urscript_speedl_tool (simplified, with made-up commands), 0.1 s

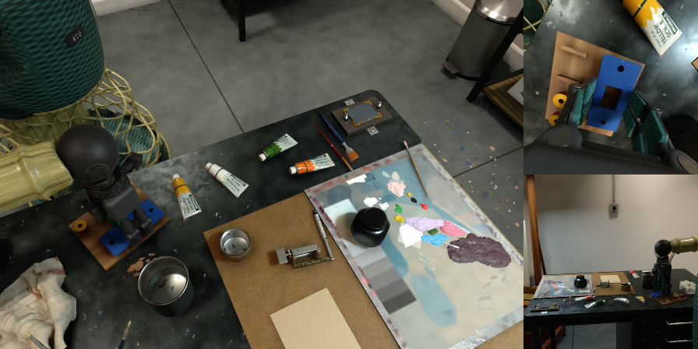R -254 696 351, 0 100 0, 75 0 -66, 55. Base. Camera 1430, 1 83 56, 100 -1 0

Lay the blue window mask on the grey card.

speedl(in_tool([0.005, 0.001, -0.120, 0.00, 0.00, 0.00]), a=5)
rq_move(141)
set_base([0.000, 0.000, 0.00])
